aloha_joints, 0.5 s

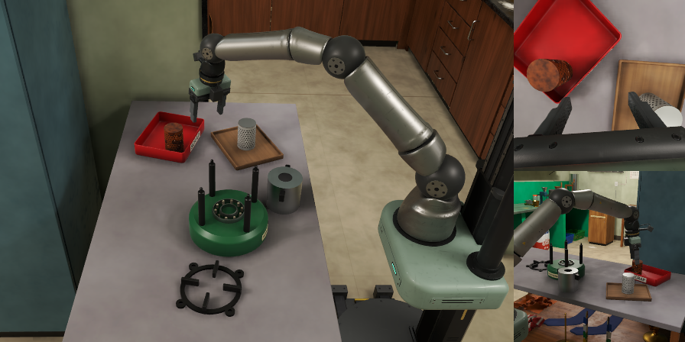R joints 26 43 -6 64 1 64 27, 624 -340 931, 10 -12 -99, -84 -54 -2, 80. Torso joints 418. Base. Camera 575 994 1753, -6 -79 -61, -100 5 5
[0.456, 0.751, -0.097, 1.119, 0.012, 1.122, 0.470, 0.73, 0.418, 0.000, 0.000, 0.000]

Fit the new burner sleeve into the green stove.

[0.538, 0.606, -0.149, 1.399, 0.081, 1.118, 0.552, 0.73, 0.418, 0.000, 0.000, 0.000]
